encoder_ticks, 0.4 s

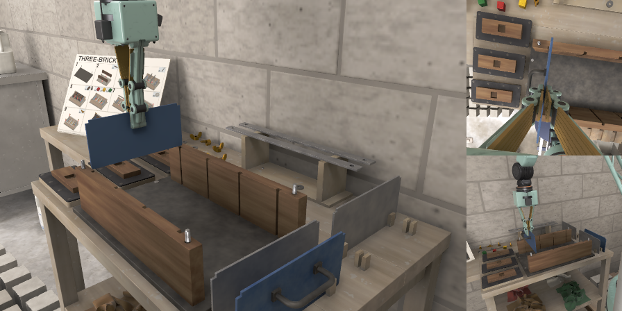R joints -13 26 118 1 36 18, 653 149 210, 1 1 -100, -10 -99 -1, 3. Torso joints 159. Base. Camera 164 -610 448, 68 65 -35, 69 -73 -2
1898,2342,3391,2057,2455,2257,3,159,0,0,2048

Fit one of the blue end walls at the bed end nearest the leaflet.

1898,2345,3398,2058,2440,2256,0,159,0,0,2048
